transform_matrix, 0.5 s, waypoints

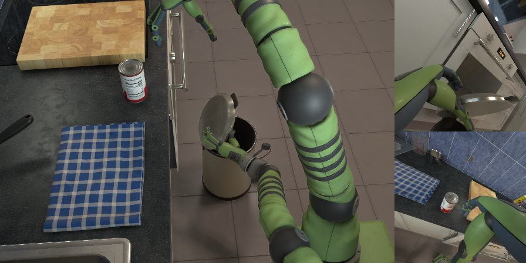R 414 -536 952, -10 5 -99, 98 -17 -11, 118, tips 16 -27 141, 23 111 144, 6 110 144. L 304 -681 422, 19 -96 -22, -93 -11 -35, 82, tips 15 9 143, 23 -89 144, 6 -89 144. Camera 427 351 1624, -2 -65 -76, -100 7 -2
right matrix: 0.170 0.980 -0.104 0.414 0.985 -0.166 0.045 -0.536 0.027 -0.110 -0.994 0.952; gripper: 0.118; thumb: 0.016 -0.027 0.141; index: 0.023 0.111 0.144; middle: 0.006 0.110 0.144
left matrix: -0.312 -0.930 0.192 0.304 -0.269 -0.107 -0.957 -0.681 0.911 -0.350 -0.217 0.422; gripper: 0.082; thumb: 0.015 0.009 0.143; index: 0.023 -0.089 0.144; middle: 0.006 -0.089 0.144

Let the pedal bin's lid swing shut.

right index: 0.023 0.110 0.144; middle: 0.006 0.111 0.144
left matrix: -0.312 -0.931 0.192 0.304 -0.269 -0.107 -0.957 -0.681 0.911 -0.350 -0.217 0.422; thumb: 0.015 0.010 0.142
